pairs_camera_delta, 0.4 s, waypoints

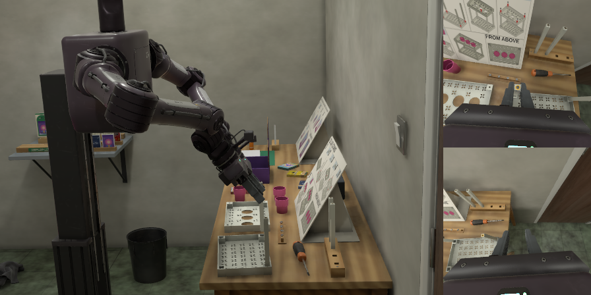R 98 128 1593, 65 74 19, 2 23 -97, 34. L 128 133 1968, 65 74 18, 0 23 -97, 13. Base. Camera 787, -5 -97 -23

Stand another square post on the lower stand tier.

R: position x=+0 y=+0 z=+0 | L: position x=-1 y=+14 z=+5 rotation rx=+0.4 ry=+0.0 rz=-0.3 grip=-13
